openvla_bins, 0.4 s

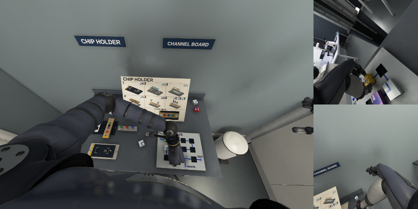R 452 32 330, -59 -26 76, 64 -73 25, 96, tips 15 -12 123, 21 106 124, 4 106 125, -13 107 122, -28 104 102. L 110 299 603, 36 49 79, 8 -86 50, 13, tips 15 -28 124, 15 -67 125, 6 -45 63, -10 -42 56, -22 -42 51. Base. Head 12 54. Camera 698, 0 -58 -81

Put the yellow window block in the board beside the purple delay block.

128 128 128 128 128 128 255 128 128 128 128 128 128 128 128 128 128 128 128 128 128 128 126 128 133 109 142 118 0 128 136 131 127 121 131 128 128 128 128 128 128 128 128 128 128 128 128 128 128
